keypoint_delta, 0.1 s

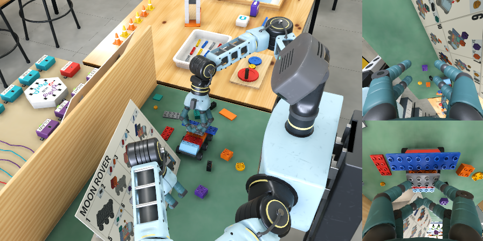R 16 978 943, -14 94 -31, 91 0 -42, 42, tips 19 -28 131, 19 30 132, -19 6 125, -19 -5 125. L -61 879 606, 17 97 20, -75 -1 67, 43, tips 19 30 131, 19 -29 131, -19 -30 131, -19 30 131. Base. Camera 1973, -2 71 71, 100 3 0

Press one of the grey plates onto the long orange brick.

R500502500515499493489499506t500527490i500459482m500486492r500514491 L500500500497500503503500497t500500500i500500500m500501500r500500500 B500500500
